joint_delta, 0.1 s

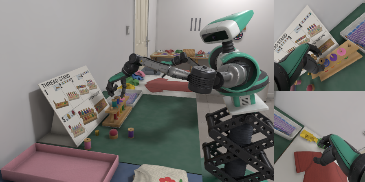R joints 14 52 10 140 29 -75 38, 522 -296 129, 40 -3 -92, 91 -8 40, 47, tips 14 16 124, 21 78 125, 4 78 125, -13 78 122, -28 80 110. L joints 110 59 -86 90 73 -62 30, 668 286 142, 4 0 -100, -99 9 -4, 37, tips 15 -21 124, 24 -73 125, 6 -73 126, -10 -40 66, -22 -39 59. Torso joints 133. Base. Camera 331 1307 496, 21 -93 -30, -97 -22 1

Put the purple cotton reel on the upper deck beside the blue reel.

R497499499501497501500500t500500500i500500500r500501500l500500500 L526530493521535475478506t500502500i500498500m500498500r500500500l500500500 T501
